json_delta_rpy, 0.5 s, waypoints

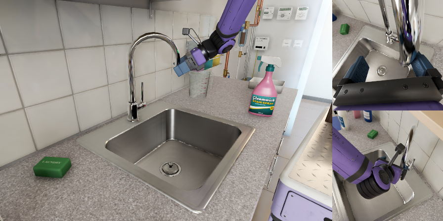R 244 -726 1142, 57 -61 -55, -73 -68 -1, 94. Camera 821 -221 1298, -65 -64 -40, -71 71 1

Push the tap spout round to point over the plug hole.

{"arm": {"position": {"x": 60.5, "y": 46.5, "z": 1.4}, "rotation": {"roll": 0.9, "pitch": 0.7, "yaw": -4.9}}}
